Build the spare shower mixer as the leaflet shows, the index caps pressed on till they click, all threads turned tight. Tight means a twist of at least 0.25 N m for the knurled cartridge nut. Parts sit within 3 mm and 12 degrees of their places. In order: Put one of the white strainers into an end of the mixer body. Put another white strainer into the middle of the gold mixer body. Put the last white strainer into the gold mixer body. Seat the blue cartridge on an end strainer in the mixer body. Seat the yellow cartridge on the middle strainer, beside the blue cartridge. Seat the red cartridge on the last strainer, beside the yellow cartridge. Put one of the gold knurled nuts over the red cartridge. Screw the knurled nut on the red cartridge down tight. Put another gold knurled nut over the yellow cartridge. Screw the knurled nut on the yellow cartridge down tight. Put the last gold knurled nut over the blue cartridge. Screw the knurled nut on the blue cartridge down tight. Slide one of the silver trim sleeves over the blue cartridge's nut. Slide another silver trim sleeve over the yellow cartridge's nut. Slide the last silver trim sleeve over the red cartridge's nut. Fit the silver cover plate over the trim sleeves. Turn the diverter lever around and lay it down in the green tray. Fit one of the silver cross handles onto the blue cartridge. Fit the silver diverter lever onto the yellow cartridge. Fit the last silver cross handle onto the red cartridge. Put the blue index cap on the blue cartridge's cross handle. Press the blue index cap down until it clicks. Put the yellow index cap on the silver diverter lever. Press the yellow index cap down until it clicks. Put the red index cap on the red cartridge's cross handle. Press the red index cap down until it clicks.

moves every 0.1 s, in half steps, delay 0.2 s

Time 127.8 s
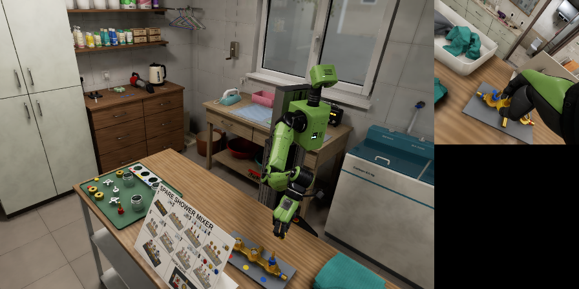C528 R567695449500600500430500429017t515530624i524560625m506562625r490543555e572687527

R426498505500524502500
R440498505500518500500
R454500505500514500500
R474500504
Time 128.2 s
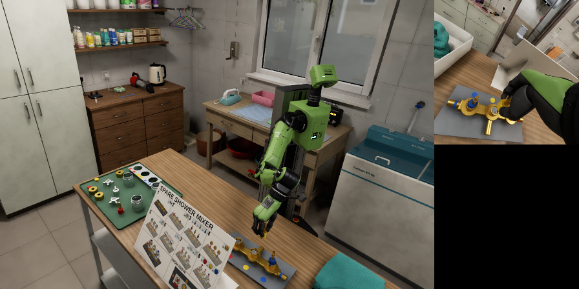C528 R550695450500600500417500445017t515530624i524560625m506562625r490543555e564682528

hold
hold
R502500502500500500500
R500502500
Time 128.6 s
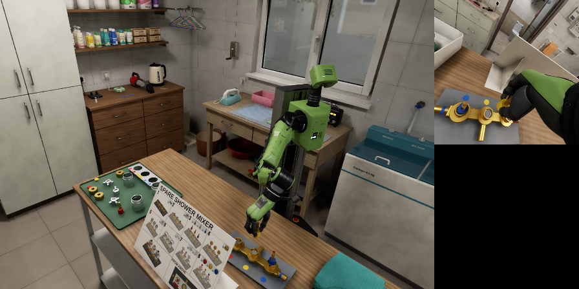C528 R545695450500600500414500449017t515530624i524560625m506562625r490543555e562681529

R500516496498502500500
R500532494498504498500
R502552496500508498500
R502562498498510498500
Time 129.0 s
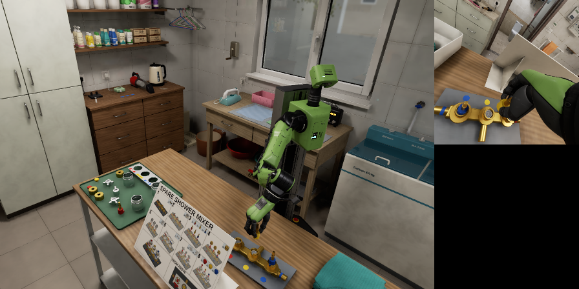C528 R545697449500600500414500450017t515530624i524560625m506562625r490543555e562681529

R500560500498508498500
R500546500498506498500
R500532500t502516495i498492497
R500518502500502500500
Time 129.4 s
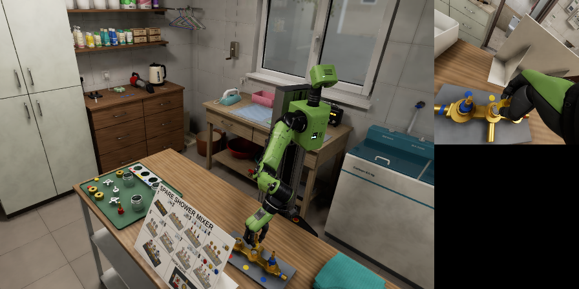C528 R545709449502600499411501455017t515530624i524560625m506562625r490543555e562686531

R500508502
hold
hold
hold
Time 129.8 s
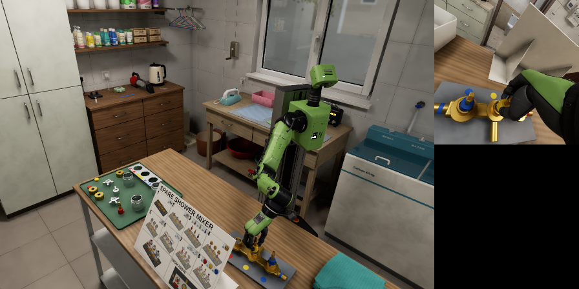C528 R545713449502600499410501456017t516530624i524561625m506562625r490543555e563688532

hold
hold
R502498500
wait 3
R500500500
R500502500
R500506500
R500508500
R500510500
R500510500
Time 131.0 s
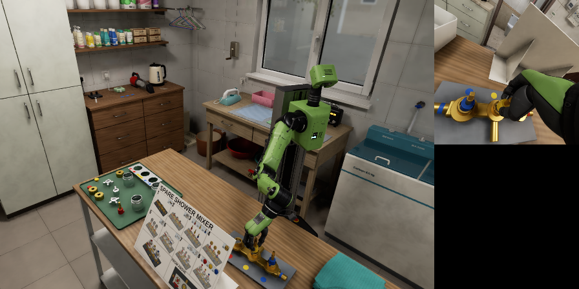C528 R545714449502600499410501456017t516530624i524561625m506562625r490543555e563688532

R502510502
R502510502500502500500
R500508500
hold
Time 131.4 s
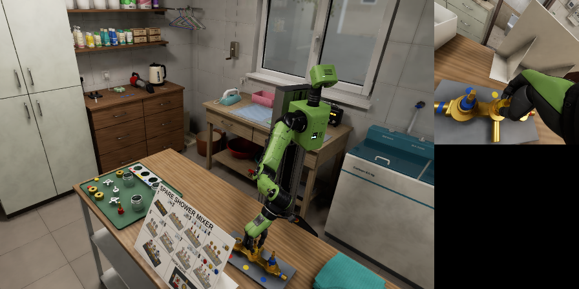C528 R545716449502600499410501456017t516530624i524561625m506562625r490543555e563689532

Rt501517495
Rt501518494
hold
Rt501509498i499496499m500496499
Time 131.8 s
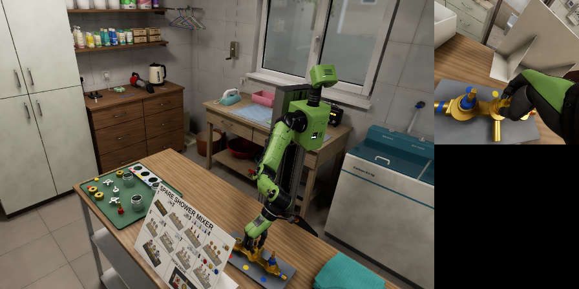C528 R545717449502600498410501457017t516530624i524561625m506562625r490543555e563689532

R500500500t500499500i500499500m500499500
Rt500498500i500501500m500501500
Rt500497500i500503500m500503500
Rt500497500i500504500m500504500
R502498500t500493500i500510500m500509500r500499503
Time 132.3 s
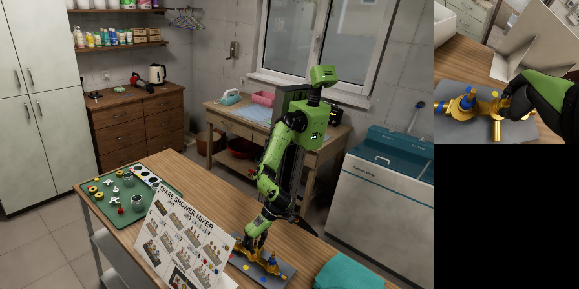C528 R545717449502600498410501457019t516528624i524562625m506563625r490543555e563689532

R502490500t500495500i500508500r500499505
R500478500500498500500r500499505
R500464500t500498500i500503500m500503500r500499505
R500452500500494502500r500499505
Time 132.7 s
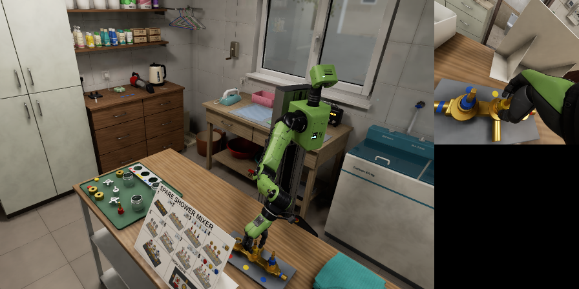C528 R545716449502600498410501457033t515522624i524570625m506571625r490542558e563689532

R504440498502488502500r500499505
R512428494502482502500r500499503
R526432488500476502500r500499502
R540452479500472502500
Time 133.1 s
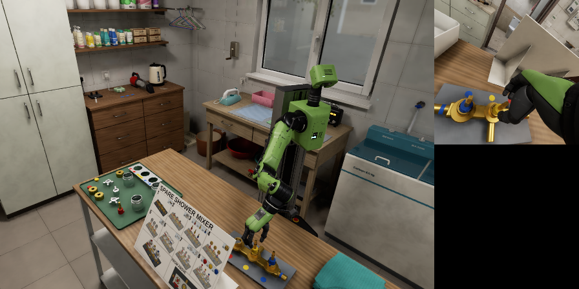C528 R545706449501600499412501453038t515521624i524573625m506573625r490541564e562685531

R554474473502468500500
R564488465500466500500
R567496463500466500500
R569498463500466500500
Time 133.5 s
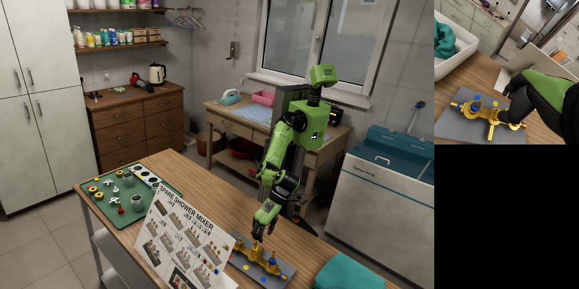C528 R553696445500600500423500436038t515521624i524573625m506574625r490540566e567681527

R569498463500468500500
R566500465498472500500
R558500469498476500500
R548498473500480500500
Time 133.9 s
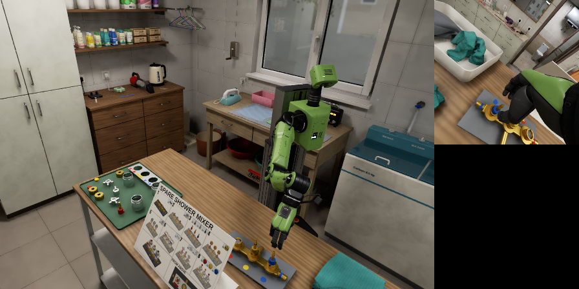C528 R568695437500600501442500419038t515521624i524573625m506574625r490540566e576680523

R534498482500486500500
hold
hold
hold
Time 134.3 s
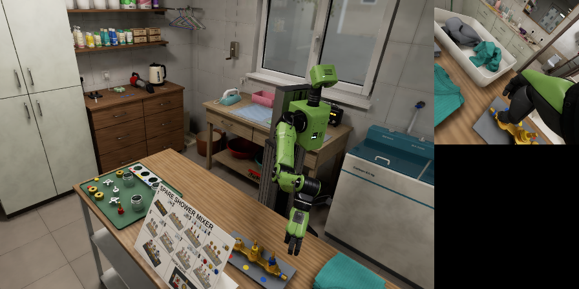C528 R578695432500600500455500411038t515521624i524573625m506574625r490540566e582678520

B499500501
B496500502
B493500505
B488500507
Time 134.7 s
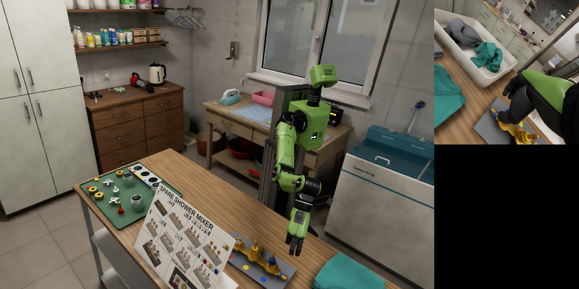C528 R578695432500600500455500411038t515521624i524573625m506574625r490540566e582678520

B484500510
B480500512
B476500515
B472500517
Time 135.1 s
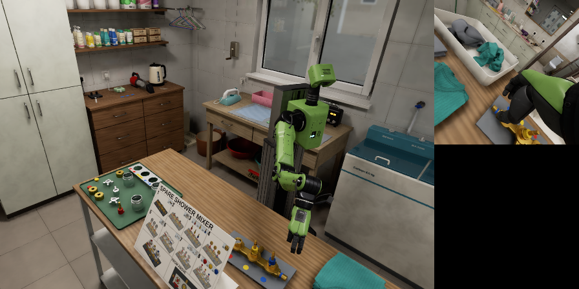C528 R580695435500600500457500410038t515521624i524573625m506574625r490540566e583678524

B469499520
R502500500500500500500 B465499523
R504500500 B462499523
B458499524
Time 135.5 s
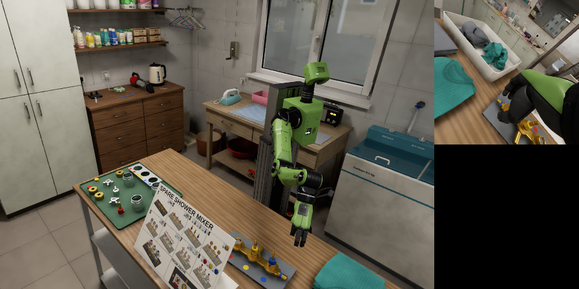C528 R586695443500600500462500408038t515521624i524573625m506574625r490540566e583678532

B454499528
B451499530
B448498532
B445498534
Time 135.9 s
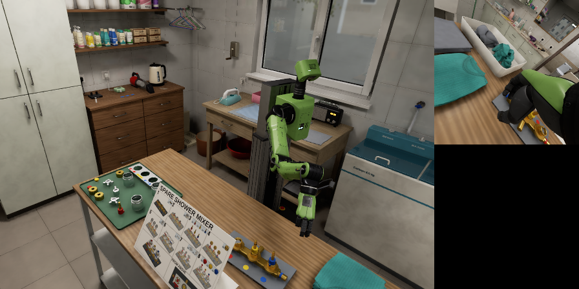C528 R593695457500600500469500405038t515521624i524573625m506574625r490540566e583678545

B443498535
B440498536
B437498538
B435498539
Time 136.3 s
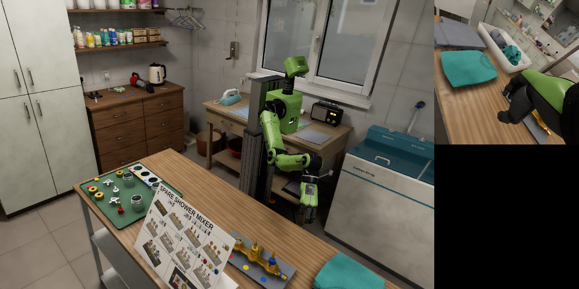C528 R600695475500600500479500402038t515521624i524573625m506574625r490540566e582678562

B433497541
B432497543
R502500500 B430497542
B428497543
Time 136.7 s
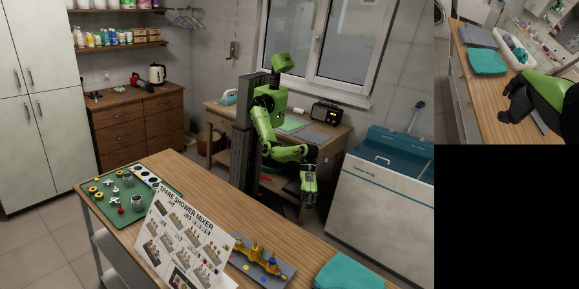C528 R607695498500600500491500400038t515521624i524573625m506574625r490540566e578678582

B427497544
R500498502500500500500 B426497545
B425497546
B424496547
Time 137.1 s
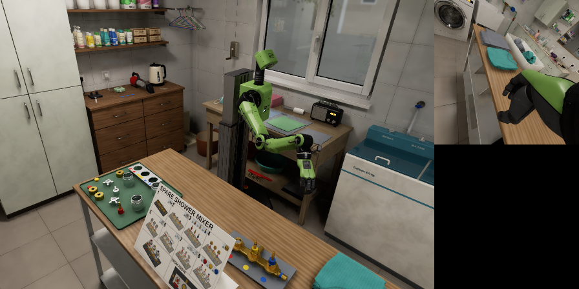C528 R610695524500600500504500400038t515521624i524573625m506574625r490540566e571678603

B423496547
B424496545
B424497544
B424497545
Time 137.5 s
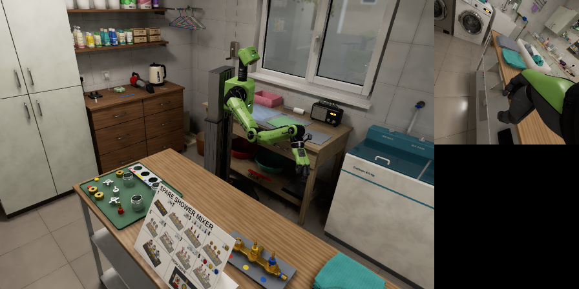C528 R611695552500600500519500402038t515521624i524573625m506574625r490540566e561678624

B424496547
B426496546
B426496544
B427497543
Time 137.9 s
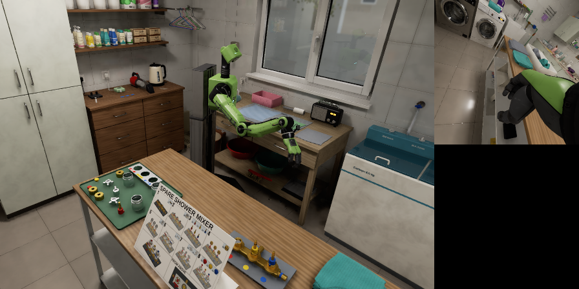C528 R607695579500600500532500405038t515521624i524573625m506574625r490540566e547678644

B428497542
B430497542
B432497542
B434497540
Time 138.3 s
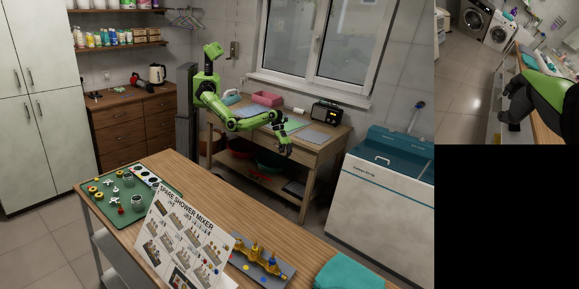C528 R599695604500600500544500410038t515521624i524573625m506574625r490540566e531678661

B435497539
R500500498 B438497537
B441498534
B443498532
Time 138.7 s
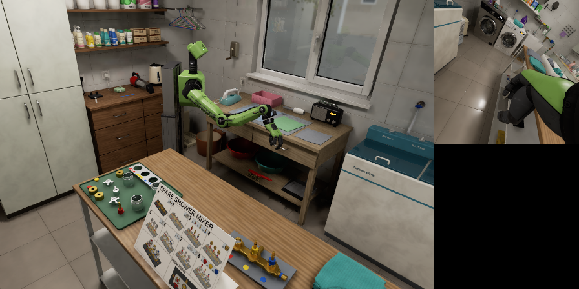C528 R590695627500600500556500417038t515521624i524573625m506574625r490540566e515678674

B446498532
B450498530
B452498527
B455499524
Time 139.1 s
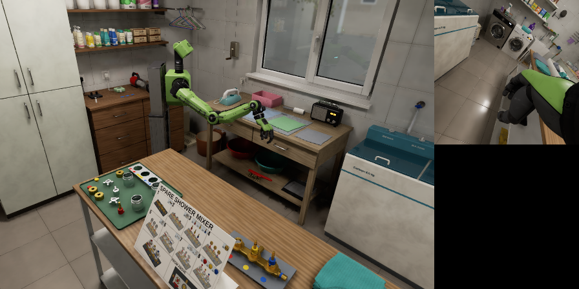C528 R579695645500600500564500423038t515521624i524573625m506574625r490540566e500678684

B459499522
R500500498 B462499521
B466499519
R500500500 B470499516
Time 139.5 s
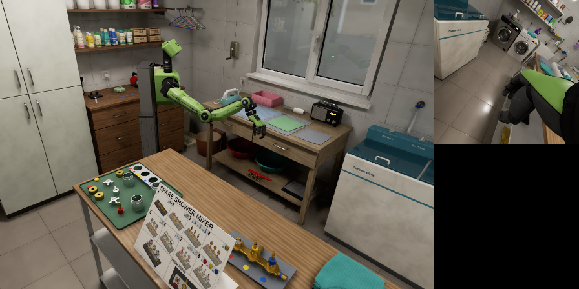C528 R570695658500600500570500429038t515521624i524573625m506574625r490540566e487678690

B474499514
B477500511
B481500508
B485500507
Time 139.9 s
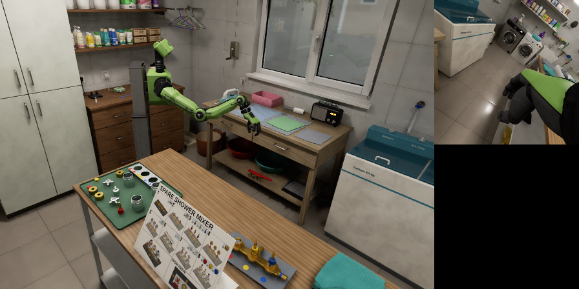C528 R563695668500600500575500433038t515521624i524573625m506574625r490540566e478678695

R502502500 B489500507
B493500505
hold
B498500503
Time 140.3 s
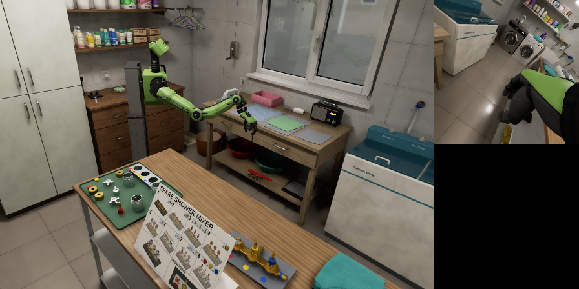C528 R558695670500600500576500435038t515521624i524573625m506574625r490540566e473678695

B495500505
B491500508
B487500509
B482500510
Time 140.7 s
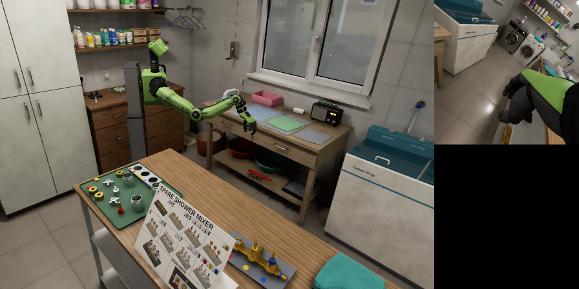C528 R558695671500600500577500436038t515521624i524573625m506574625r490540566e472678696

B478500512
B474500514
B471499516
B467499519
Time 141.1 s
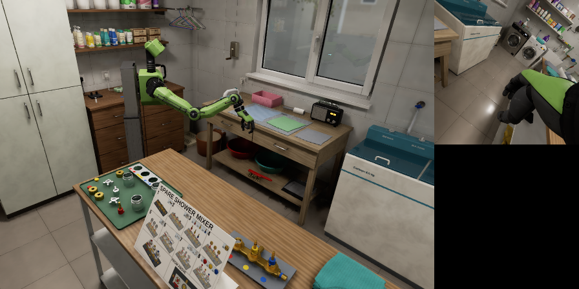C528 R554695677500600500579500438038t515521624i524573625m506574625r490540566e467678698

B464499521
R498498502 B460499523
B456499525
B453499528
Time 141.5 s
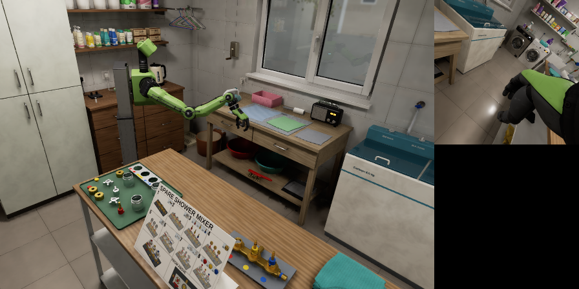C528 R545695685500600500582500443038t515521624i524573625m506574625r490540566e458678701

B450499531
B447498533
B444498535
B442498535
